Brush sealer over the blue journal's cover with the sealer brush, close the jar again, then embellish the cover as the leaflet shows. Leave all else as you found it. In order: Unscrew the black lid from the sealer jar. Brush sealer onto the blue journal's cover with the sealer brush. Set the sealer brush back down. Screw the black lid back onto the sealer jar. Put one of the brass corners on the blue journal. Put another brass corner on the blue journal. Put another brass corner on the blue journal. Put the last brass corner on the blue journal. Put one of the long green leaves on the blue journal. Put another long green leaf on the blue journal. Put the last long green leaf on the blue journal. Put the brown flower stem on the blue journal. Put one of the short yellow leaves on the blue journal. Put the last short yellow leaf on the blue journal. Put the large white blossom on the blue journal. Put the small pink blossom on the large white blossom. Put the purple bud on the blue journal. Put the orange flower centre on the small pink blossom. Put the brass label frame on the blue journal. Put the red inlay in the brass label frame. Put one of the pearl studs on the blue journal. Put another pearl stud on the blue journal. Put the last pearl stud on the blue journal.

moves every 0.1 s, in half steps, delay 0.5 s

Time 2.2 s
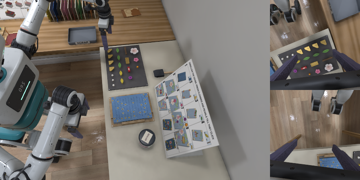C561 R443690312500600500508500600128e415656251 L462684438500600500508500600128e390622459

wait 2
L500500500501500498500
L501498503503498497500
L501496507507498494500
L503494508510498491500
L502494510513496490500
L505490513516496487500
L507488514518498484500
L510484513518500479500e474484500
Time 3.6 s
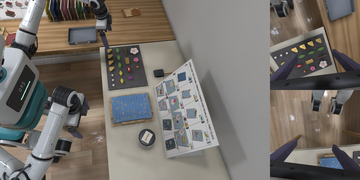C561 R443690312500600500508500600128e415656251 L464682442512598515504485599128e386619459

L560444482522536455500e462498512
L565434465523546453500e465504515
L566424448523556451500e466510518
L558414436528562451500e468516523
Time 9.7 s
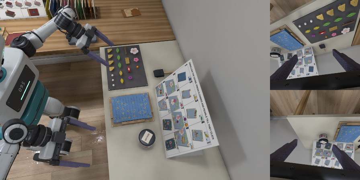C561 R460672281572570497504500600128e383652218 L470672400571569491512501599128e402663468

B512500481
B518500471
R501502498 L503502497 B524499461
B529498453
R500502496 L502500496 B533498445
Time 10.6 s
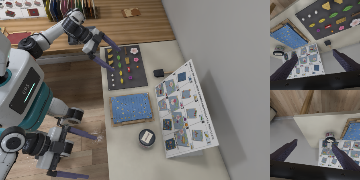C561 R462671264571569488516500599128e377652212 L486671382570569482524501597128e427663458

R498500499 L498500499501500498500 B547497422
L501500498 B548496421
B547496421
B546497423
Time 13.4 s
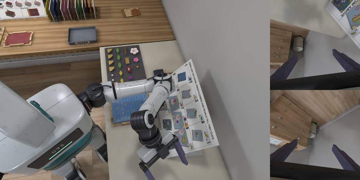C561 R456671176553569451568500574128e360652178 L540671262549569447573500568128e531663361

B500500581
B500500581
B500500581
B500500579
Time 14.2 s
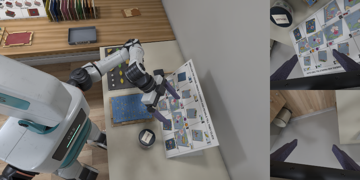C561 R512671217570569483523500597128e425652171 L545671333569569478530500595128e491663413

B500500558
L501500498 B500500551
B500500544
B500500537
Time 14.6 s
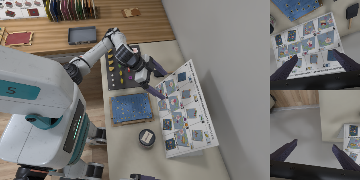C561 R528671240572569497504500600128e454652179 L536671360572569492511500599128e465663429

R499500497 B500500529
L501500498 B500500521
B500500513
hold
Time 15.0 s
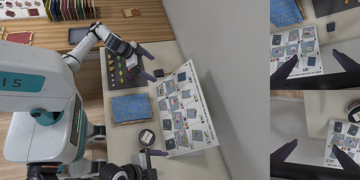C561 R538671264571569511485500599128e474652188 L524671383572569506492500600128e445663437

hold
R500502500499502502482 L497500501499498502500
R497508497499510513500 L490504509499486508500
R492516494496520524500 L480510520496470514500
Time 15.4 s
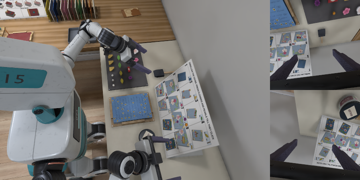C561 R540671272571569515479500598128e481652193 L519671391572569510485500599128e436663439

R484524491496530540500 L468516530491450525500e529458484
R477530492497540551500e535462559 L453520538486434531500e520434480
R475532493501544557500e521448553 L445520542481428533500e505430483
R474530495505546559500e506442542 L444520539476426531500e497442488
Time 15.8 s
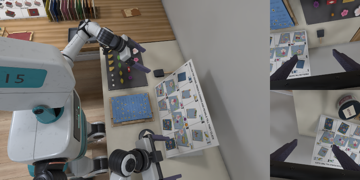C561 R540672272568572513481500598126e483651194 L517672392569571513481500598128e437662438

R474528495510546557500e500454530 L445518535471424527500e485452494
R472526499516544555500e506486520 L447520532468424523500e474462500
R473526501523544553500e513516510 L449518528466424518500e459472508
R475526507525546552500 L452516525464426513500e449478513
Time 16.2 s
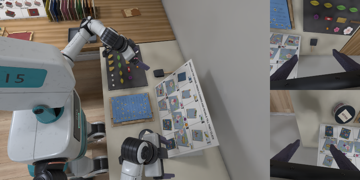C561 R536678271545590498505499600110e489643205 L510675398547583530445501584128e441650434

R477522508531546550500 L460514522465434506500e443488517
R478520510534544547500 L468512519471444503500e451506518
R481518509538544543500 L476510511478458499500e465518515
R484516511542546540500 L486506507486472498500
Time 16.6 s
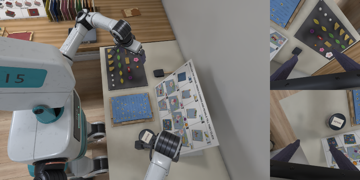C561 R530683270502600500539500592110e491639210 L498680406511596526408500540128e436642434

R488514512546546535500 L494502504
R490514513549546532500 L497500501
R493512512553546528500 L500500500500500500500
R494516513553544523500
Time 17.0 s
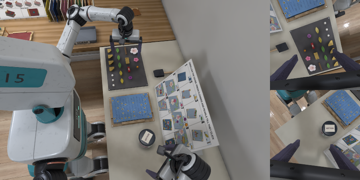C561 R525688272469591528568500573110e490649204 L489683411499600504400500493128e425642438

R497534516547538516500
R498556521539532510500
R497570523525520507500
R496572520512510503500
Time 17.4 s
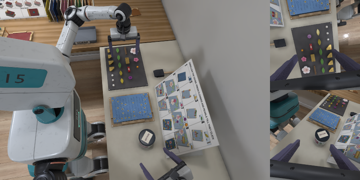C561 R523692275466564569590500544110e479662189 L488683411500600500401500484128e423643439

R497560518504504500500
R496544514
R499524508
hold
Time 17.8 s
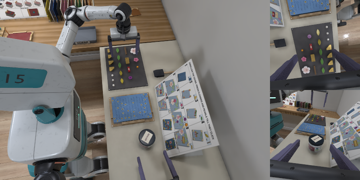C561 R522701279483534592598500518110e468671181 L488683411500600500401500484128e423643439

hold
hold
R499504517
R497510536
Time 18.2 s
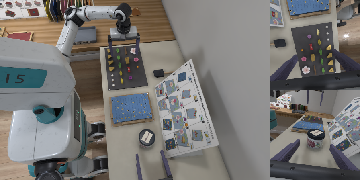C561 R521712282485531594599500516110e469674182 L488683411500600500401500484128e424643439

R494516550
R492516553
R491518555e528504521
R492518553500500500500
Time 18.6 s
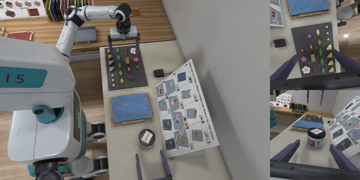C561 R522713284485531594599500516110e469674182 L488683411500600500401500484128e424643439

R492514544
R493510532
R497506516
R499502506
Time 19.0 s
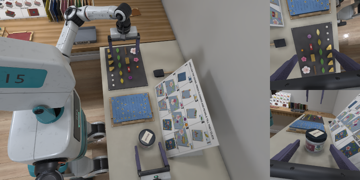C561 R520717295485531594599500516110e474676186 L488683411500600500401500484128e424643439

hold
R500500500500500500460
R501500498500500500460
R501500498500500500460
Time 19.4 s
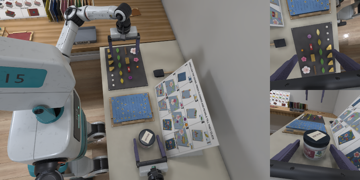C561 R519719303485531594599500516110e478678189 L488683411500600500401500484128e423643439

hold
R500500500
R500500500500500500460
R500500500500500500490
R500500500500500500490
R500500500500500500490
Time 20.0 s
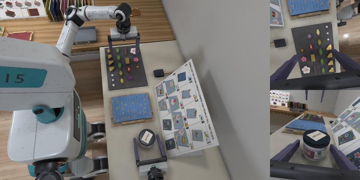C561 R519719303485531594599500516091e478678189 L488683411500600500401500484128e423643439

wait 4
L504502480500512500478
L512504457500526500500
L520506428502546501500
L529508403500562500500
L533508388500570500500e566470463
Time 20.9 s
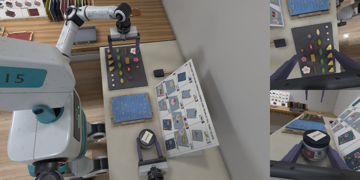C561 R519719303485531594599500516079e478678189 L488683411500600500401500484128e423643439

L535510380500574500500e572470455
L534510375498578499500e578476446
L536510376497578501500e581484439
L535510378498578499500e582488431
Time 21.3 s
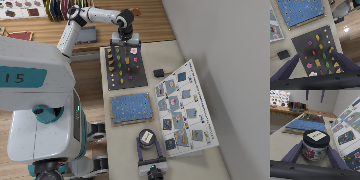C561 R519719303485531594599500516079e478678189 L492684396500600500401500517106e432640435

L535510378498578499500e578494425
L535508378498576499500e575498417
L536510376498576499500e570502408
L536510376498578499500e564506403
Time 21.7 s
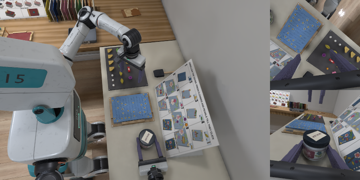C561 R519719303485531594599500516079e478678189 L500686370499600501427499568106e450634423

L537510379498578499500e558512397
L537510379499576497500e547514392
L536510383497574497500e537514390
L533512394498568499500
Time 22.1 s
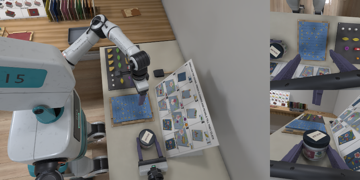C561 R519719303485531594599500516079e478678189 L508689339499600501486499599106e466633404

L530520411499558497500
L521538437499540497500
L514552463499524497500
L509550484499510497500
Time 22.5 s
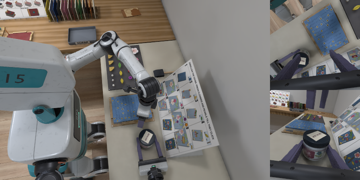C561 R519719303485531594599500516079e478678189 L514691316499600501536500593106e477636379

L506540496
L502522501498500499500
L502508501
hold
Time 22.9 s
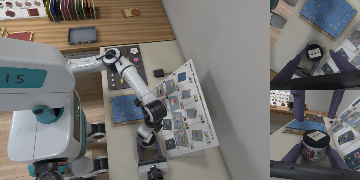C561 R519719303485531594599500516079e478678189 L519700300499600501565500576106e481642364

hold
L499512502501504498500
L499526502501506498500
L500530500500504500500
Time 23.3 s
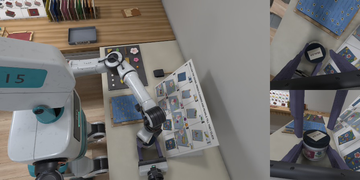C561 R519719303485531594599500516079e478678189 L519704300499600500566500575106e481645365

L500526500500502500460
L498516499500500500460
L498506499500500500460
hold
L500498500500500500460
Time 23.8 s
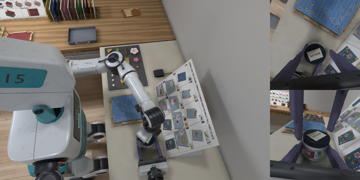C561 R519719303485531594599500516079e478678189 L519708300500600500568500574106e482647365

L501498498499500502490
L501498498500498500490
L500498500500482500490
L500498500500460500500
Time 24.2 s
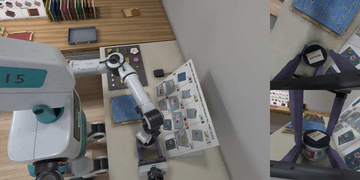C561 R519719303485531594599500516079e478678189 L519711300500600500568500573086e482648366

L504498502498428499500
L506498502498398499500
L506498502500384500500e494480498
L506498502502386501500
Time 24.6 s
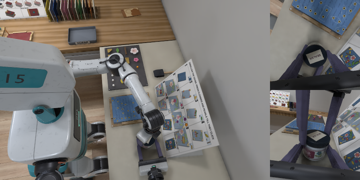C561 R519719303484531594599500517079e478678189 L519711300500600501567500574082e482648365

L504498502502400501500
L501498503501422498500
L500498504501444498500
L500498504500462500514
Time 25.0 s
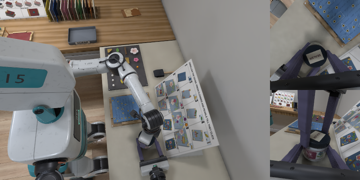C561 R518719303481531593598500520078e479678190 L519711300500600500514500599082e482646365

L500500504502480501512
hold
hold
hold
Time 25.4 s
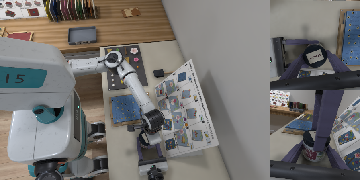C561 R519719303485531594599500516078e478678189 L519711300500600500455501589082e481643365

L500500500
L500500500500504500500
L500500500500518500500
L500500500500538500500
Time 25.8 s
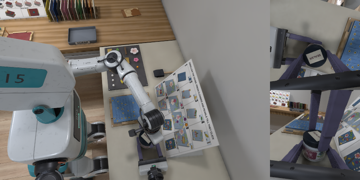C561 R519719303485531594599500516078e478678189 L519711300500600500447500585093e481643365

L500500500500566500500
L500500500500586500500
L500500500500596500500
L500500500500598500500
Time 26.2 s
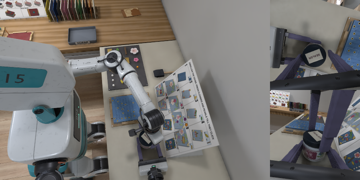C561 R519719303485531594599500516078e478678189 L519710300500600500452500588094e481643365

L500500500500588500500
L500500500500574500500
L500500500500556500500
L500500500500538500460
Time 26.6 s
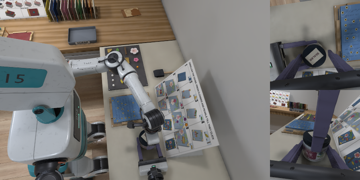C561 R519719303485531594599500516078e478678189 L519710300500600500500500600094e482646365

L500500500500518500460
L500500500500504500460
hold
L500500500501500498460
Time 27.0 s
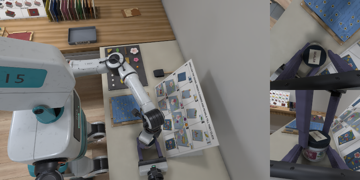C561 R519719303485531594599500516078e478678189 L519710300500600500559500581094e482648366

L500500500501500498490
L502500501500496500490
L502500501500478500490
L502500501500454500500e496486498
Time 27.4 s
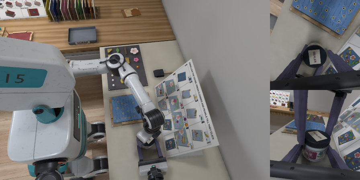C561 R519719303485531594599500516078e478678189 L519710300499600500568500573083e482648365

L502500501501426498500
L502500501501404498500
L501500503500394500500
L503500503502390501500
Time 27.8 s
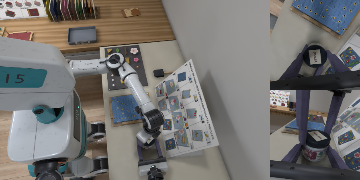C561 R519719303485531594599500516078e478678189 L519710300499600500566500575082e482648366

L503500503502388501500
L503500503503388499500
L502500505503388499500
L502500505502390501500
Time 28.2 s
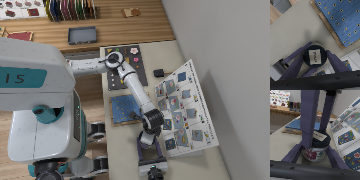C561 R519719303485531594599500516078e478678189 L519710300500600500513500599082e482645365

L501500507502390501500e493478497
L501500507502388501500
L499500506504388502500
L499500506504388502500
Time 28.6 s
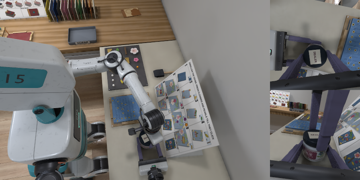C561 R519719303485531594599500516078e478678189 L519710300500600499428500569082e481642365

L499500506502388501500
L499500506502390501500
L498500504504390502500
L498500504503388503500e489476486
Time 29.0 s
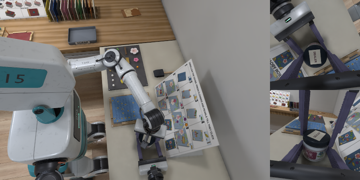C561 R519719303484531594599500516078e478678189 L519710300500600499400500504082e479639364

L497500503502388501500
L497500503502390501500
L497500503501390503500
L497500501501390503500
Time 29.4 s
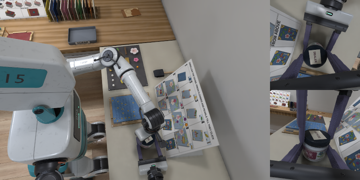C561 R518719303484531594599500517078e478678189 L520710300500600499438500422082e478635363

L496500500502390501500
L496500498502390501500
L498500499499390502500
L498500499499390502500e494494493
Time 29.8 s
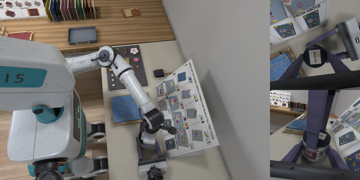C561 R518719303484531594599500517078e478678189 L520710300500600500506500400082e475630360

L498500499500396500500e500502500
L499498497500406500500
L498488499500432500500
L498476499499458502500
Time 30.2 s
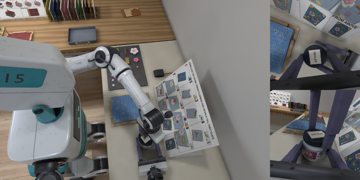C561 R518719303484530594599500517078e478678189 L519709300500600500578500437082e473626357

L500468500499480502500
L502464501
L502476501
hold
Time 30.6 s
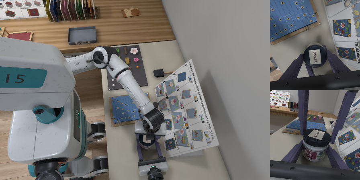C561 R519719303485531594599500516078e478678188 L519709300500600500600500506082e471625356

hold
L500500500
L498498499
L483496499500512500500
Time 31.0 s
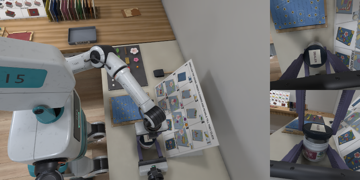C561 R519719303485531594599500516078e478678189 L519702300500600500598500519082e470623356

L461492499500526500500
L435486498500544500500
L414488498500558500500
L401506496500566500500
